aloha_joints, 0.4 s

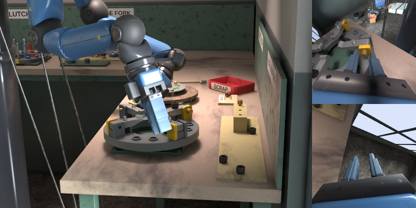R joints 50 -8 111 0 -78 114, 336 -521 158, 27 -32 -91, 22 -90 39, 30. L joints -22 13 55 53 -97 32, 315 -68 76, -60 -62 -51, -47 79 -40, 30. Torso joints 845. Base. Camera 229 -1557 511, 9 96 -28, 99 -10 -2
[-0.376, 0.220, 0.967, 0.928, -1.687, 0.553, 0.32, 0.873, -0.140, 1.941, 0.000, -1.363, 1.995, 0.32, 0.845, 0.000, 0.000, 0.000]

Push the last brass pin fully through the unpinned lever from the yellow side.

[-0.370, 0.225, 0.966, 0.926, -1.694, 0.553, 0.32, 0.872, -0.140, 1.940, -0.001, -1.364, 1.996, 0.32, 0.845, 0.000, 0.000, 0.000]
